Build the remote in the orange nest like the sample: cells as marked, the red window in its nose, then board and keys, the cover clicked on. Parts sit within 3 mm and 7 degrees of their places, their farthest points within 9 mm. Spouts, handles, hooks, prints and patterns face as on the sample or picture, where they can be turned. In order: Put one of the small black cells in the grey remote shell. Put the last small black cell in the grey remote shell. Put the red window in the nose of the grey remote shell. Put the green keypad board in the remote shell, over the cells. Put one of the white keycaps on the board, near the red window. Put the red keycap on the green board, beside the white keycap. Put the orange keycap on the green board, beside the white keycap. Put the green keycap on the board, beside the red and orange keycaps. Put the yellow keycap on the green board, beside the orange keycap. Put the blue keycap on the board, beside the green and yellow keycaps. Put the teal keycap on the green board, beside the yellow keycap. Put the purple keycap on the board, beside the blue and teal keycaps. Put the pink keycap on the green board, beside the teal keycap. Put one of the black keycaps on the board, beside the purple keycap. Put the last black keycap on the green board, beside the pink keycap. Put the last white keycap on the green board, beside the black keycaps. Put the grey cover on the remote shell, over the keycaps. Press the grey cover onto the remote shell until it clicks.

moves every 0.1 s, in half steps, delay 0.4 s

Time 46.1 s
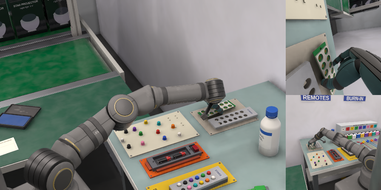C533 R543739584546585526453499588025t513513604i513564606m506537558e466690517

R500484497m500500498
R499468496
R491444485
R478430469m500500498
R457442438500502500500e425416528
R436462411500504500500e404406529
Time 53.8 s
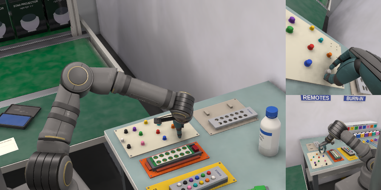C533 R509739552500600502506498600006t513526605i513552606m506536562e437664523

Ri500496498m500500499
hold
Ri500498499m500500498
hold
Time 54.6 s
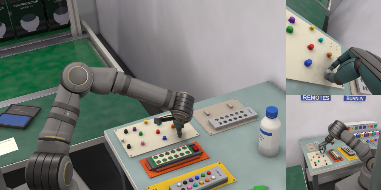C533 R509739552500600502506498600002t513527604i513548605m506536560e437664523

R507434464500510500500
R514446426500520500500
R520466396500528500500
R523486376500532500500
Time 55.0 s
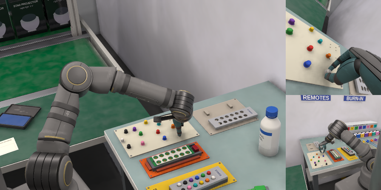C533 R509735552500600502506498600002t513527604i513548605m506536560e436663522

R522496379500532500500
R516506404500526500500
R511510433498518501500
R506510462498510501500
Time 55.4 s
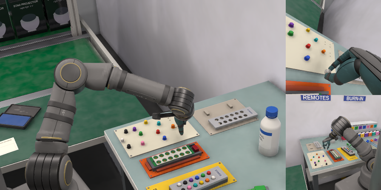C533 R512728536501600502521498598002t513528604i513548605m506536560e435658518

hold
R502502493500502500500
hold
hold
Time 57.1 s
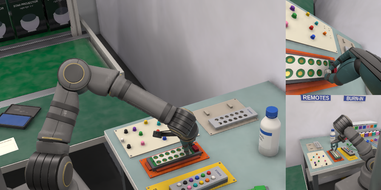C533 R514734525501600502531498595005t512526604i513550606m506536560e438657516

R502488499
R498476501
R486466521
R470462546
R452472575e433490509
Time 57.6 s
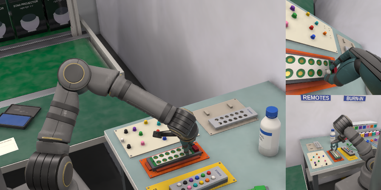C533 R514734525501600502531498595008t512524604i513553606m506536562e438657516

R438484596
R432494608
R429498611
R433504606
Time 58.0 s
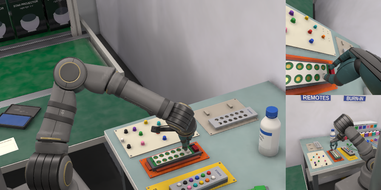C533 R511729529501600502531498595007t512525604i513554606m506536562e432655516

R438510593
R454520568
R473526541
R489522519
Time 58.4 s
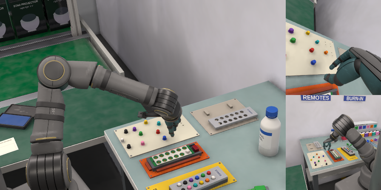C533 R500728546501600501531498595007t512525604i513554606m506536562e420655518

hold
hold
hold
hold
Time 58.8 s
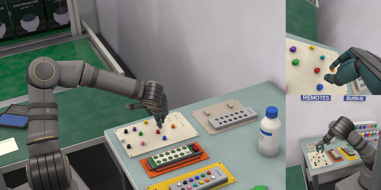C533 R493731557501600501531498595007t512525604i513554606m506536562e416657519

R497506500
R491512502
R488524504
R488530504
R491532502
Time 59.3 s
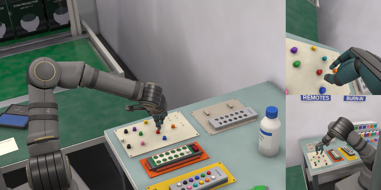C533 R493732557501600502531498595007t512525604i513554606m506536562e416657519

R494526499
R499518498
hold
hold
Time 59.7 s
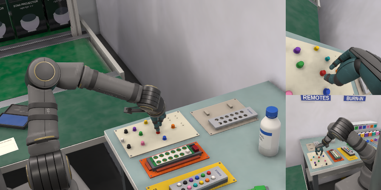C533 R491737558501600502531498595007t512525604i513554606m506536562e415658520

Rt500503500i500496500
Rt500505500i501493500
hold
Rt500505500i501493499
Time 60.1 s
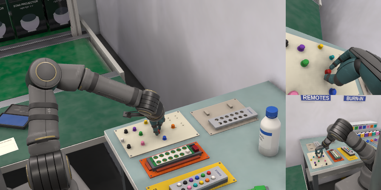C533 R491739558501600502531498595007t512525604i513554606m506536562e416658521

Rt501502499i501496498
Rm500500499
Ri500497499
Rm500500498
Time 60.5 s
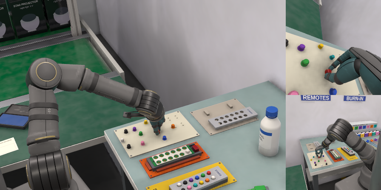C533 R491739558501600502531498595002t512528605i513549606m506536562e416658521

hold
hold
R500488500e496502501
R502474499
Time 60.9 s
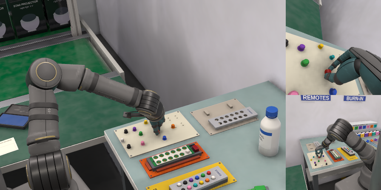C533 R491739558501600502531498595002t513527604i513548606m506536561e416658521

R507450492
R515432481
R534440453
R556462426
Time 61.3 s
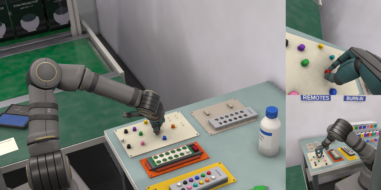C533 R491738558501600502531498595002t513527604i513548606m506536560e415658521

R572484404
R579494396
R576498398
R569502406e573508496
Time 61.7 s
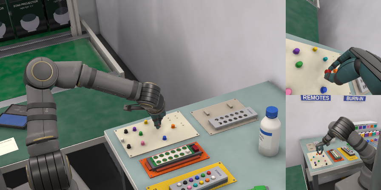C533 R494729554501600502531498595002t513527604i513548606m506536560e417655518

R552508430
R536512452
R520510474
hold
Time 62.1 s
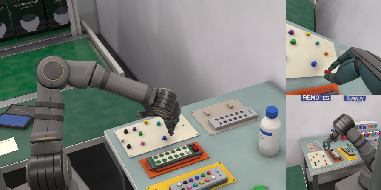C533 R507728537501600502531498595002t513527604i513548606m506536560e428654516

hold
hold
hold
R502506499t499502500
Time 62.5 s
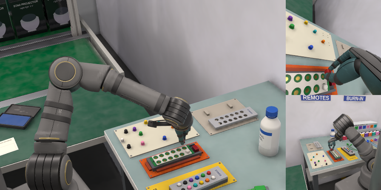C533 R511730531501600502531498595002t513527604i513548606m506536560e434656517

R503514500
R503520500
R503520500i500498499
R503520500t500501500i500499500
R502516499t501500500i500501500
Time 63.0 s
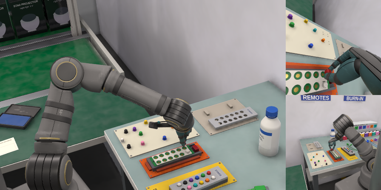C533 R511730530501600502531498595003t513527605i513548606m506536560e434656517

R502512499t501499500i500501500
Rt501498500i500502500
Rt500497500i500503500
Rt500495500i500504500
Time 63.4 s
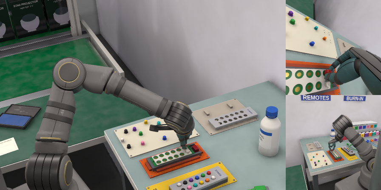C533 R512733531501600502531498595003t512527605i513548606m506536560e435657517

Rt500494500
Rt500494500i499502500
Rt500495500
Rt500495500
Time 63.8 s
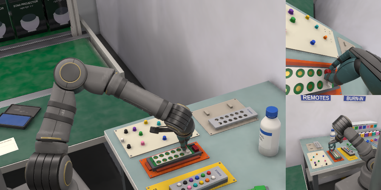C533 R512734531501600502531498595005t513526605i513551606m506536560e435658518

hold
hold
hold
Rt500499501
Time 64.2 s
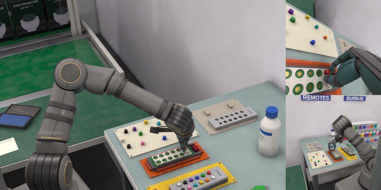C533 R512734531501600502531498595011t513521604i513553606m506536560e435658518

hold
R500494500
R500482500t500500501
R497470512500506500500
R494462535500516500500t500503500i500502500m500500501
R488466563500530500500t500505499i500501499m500500502
R485478585500540500500
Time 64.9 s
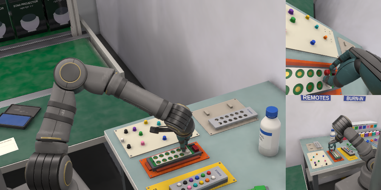C533 R511734531501600502531498595012t513520605i513553606m506536560e435657517

R482488598500546500500
R480494602500548500500
R480500602502548499500
R480506602502548499500e437548536
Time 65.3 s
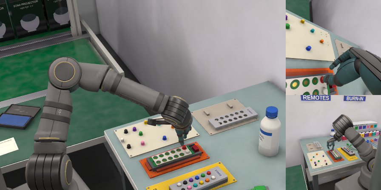C533 R510729537501600501540499592010t513523605i513554605m506536561e428656518

R485514585502540499500e450550534
R488524560502528499500
R495524532
R499518511501508502500
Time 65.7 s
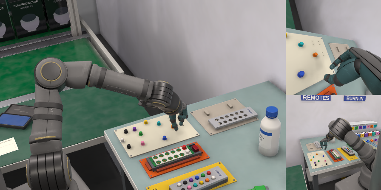C533 R507728552501600501562499578008t513524604i513554605m506536562e417661523

hold
hold
R500502500500500500500
hold
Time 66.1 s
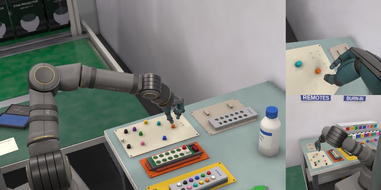C533 R505732562501600501573498568008t513524604i513554605m506536562e413666527

R502500499
R500502500
R498508504
R493516508
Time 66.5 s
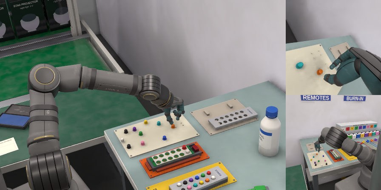C533 R505732562501600501574499567008t513524604i513554605m506536562e413667527

R492526509
R492530509
R496530505
R500522503
R500514500
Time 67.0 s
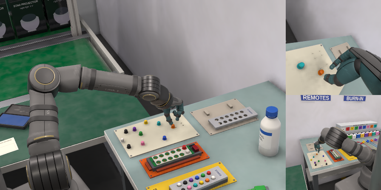C533 R505734563501600501574499567008t513524604i513554605m506536562e413667527

hold
hold
R502500499t500504500i500497500
hold
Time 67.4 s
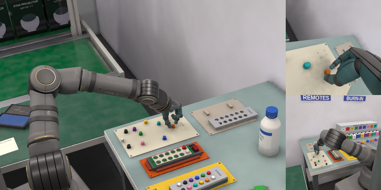C533 R504738564501600501574499567008t513524604i513554605m506536562e413669528

Rt500504500
Rt500504500i500497500
Rt500504500i500497500
Rt500502500i500498500
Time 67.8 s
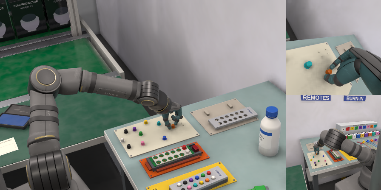C533 R504739564501600501574499567006t513526604i513553605m506536562e413669528

Ri500499499
Rt500501499m499500499
hold
Rt500502499i500499500m500500498
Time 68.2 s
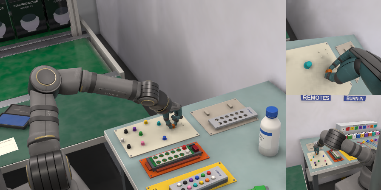C533 R504739564501600501574499567002t513529605i513551605m506536562e413669528

hold
hold
R502488499
R500474497
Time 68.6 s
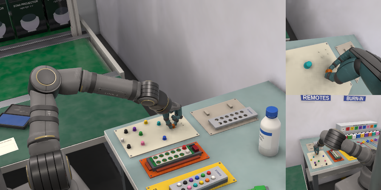C533 R504739564501600501574499567002t513529604i513551605m505537561e413669528

R501450492500498500500
R502434480500494500500
R508442448500482500500
R512462415500470500500e527448466
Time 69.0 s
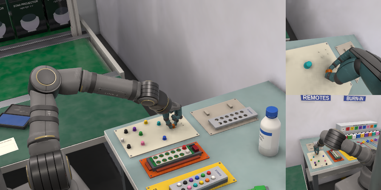C533 R504738564501600501574499567002t513529604i513551605m506537560e413668528

R517482388500460500500e545446463
R517492378501456502500e556452461
R516496374501454502500e563458461
R516498374500454500500
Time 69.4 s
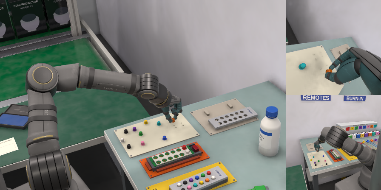C533 R504730560501600501570499571002t513529604i513551605m506537560e414662524

R514500381500456500500
R513502393500460500500
R510506419500470500500
R507512447500480500500
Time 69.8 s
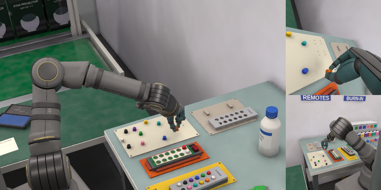C533 R506728541501600501552499585002t513529604i513551605m506537560e423655518

R504510472
hold
hold
hold
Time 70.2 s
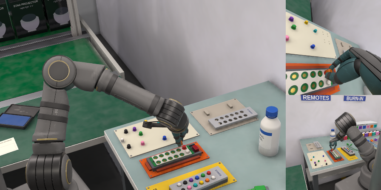C533 R508729525501600502534498594002t513529604i513551605m506537560e432653513

R502500499
hold
R502502499
R500508497
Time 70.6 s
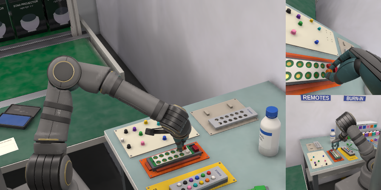C533 R508730523501600501531498595002t513529604i513551605m506537560e433653513

R500514497
R500518497
R502520499t500501500
R502520499i500499500
R502516499t500499500i500501500
R502510499t500499500i500502500
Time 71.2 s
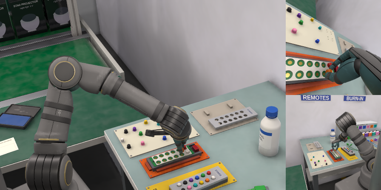C533 R508732523501600501531498595002t513529604i513551605m506537560e434653514

Rt500498500i500503500
Rt500498500i500502500
R500502500i500501500
Rt500498500
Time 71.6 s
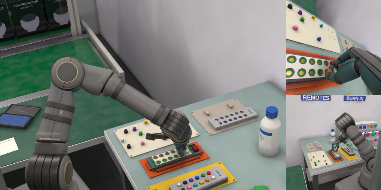C533 R509734523501600501531498595003t512529604i513552605m506537560e435654514

Rt500498500
R500500500
R500488500t501498500i500499500
R497474502
R477462526t500499500i499500500m500500501
R454462551e434482496
R427472579i500501500m500500502e409486500
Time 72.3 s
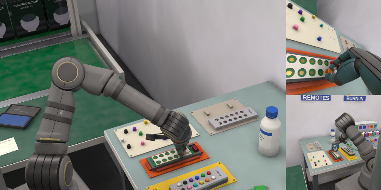C533 R508735523501600501531499595005t512527604i513553605m506537560e435654514

R412484596t500499500e399492500
R403494606e395498498
R401498610e398504496
R403504606e405510495
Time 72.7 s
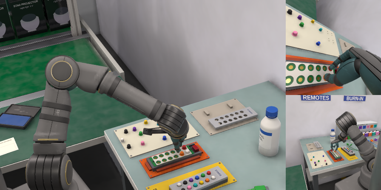C533 R504729527501600501531499595006t513526604i513553605m506536561e426652513

R411508597e418514495
R434518572
R459526545
R480524520
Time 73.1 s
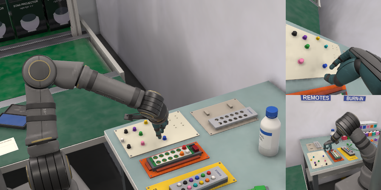C533 R489728544501600501531499595008t513525604i513554605m506536562e410652513

hold
hold
hold
hold
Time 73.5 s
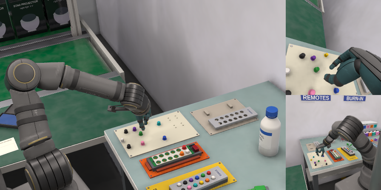C533 R479731555501600501531499595008t513525604i513554605m506536562e403654513

R498506501
R494512502
R491522505
R488530504
R492530503
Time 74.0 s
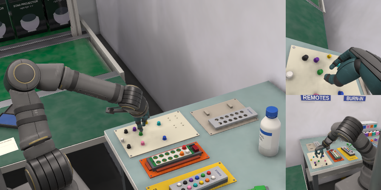C533 R478732556501600501531498595008t513525604i513554605m506536562e403654514

R496526501
R500518500
hold
hold
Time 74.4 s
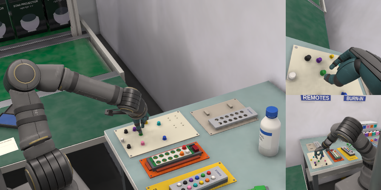C533 R476736557501600502531498595008t513525604i513554605m506536562e403655514

R502500499t500501500i500498500
Rt500503500i500496500
hold
Rt500503500i500496500
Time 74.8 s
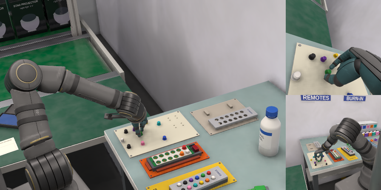C533 R476739557501600502531498595008t513525604i513554605m506536562e404656515

Rt500503500i501496500
Ri501495500
Rt500501500i500498499
Ri500499499m500500499
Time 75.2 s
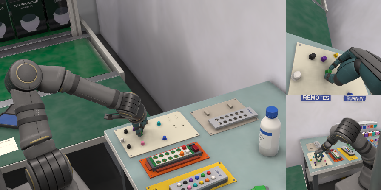C533 R476739557501600501531498595003t513528604i513550605m506536562e403656515

hold
Rm500500498
Ri500498500
hold
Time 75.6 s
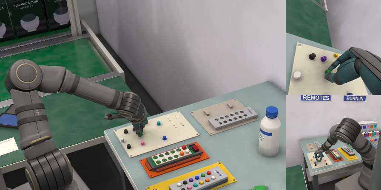C533 R476739557501600501531498595003t513527604i513549605m506537562e403656515

hold
Rt500502499
hold
R502498499
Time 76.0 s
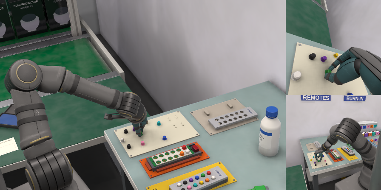C533 R476739557501600501531498595003t513527604i513549606m506537560e403656515

R502486499
R503470498
R515446486
R531434471
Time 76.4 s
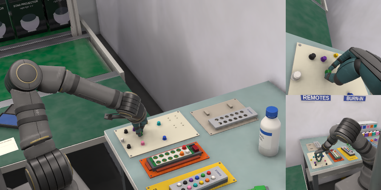C533 R476739557501600501531498595002t513528604i513549606m506537560e403656515

R558444445e530482490
R582466423e560486502
R600486407e585490508
R607496399e600494508
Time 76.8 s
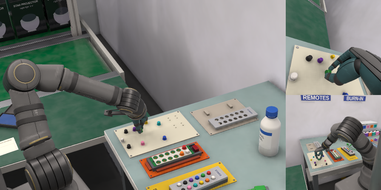C533 R478732555501600502531498595002t513528604i513549606m506537560e403653513

R607500399500502500500e603498506
R599500406e599504504
R576506426e581508503
R554512448e559510505
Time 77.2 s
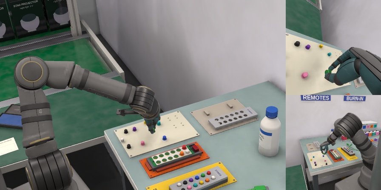C533 R494728541500600502531498595002t513528604i513549606m506537560e414651513

R529512472e535508503
Re517506502
hold
hold
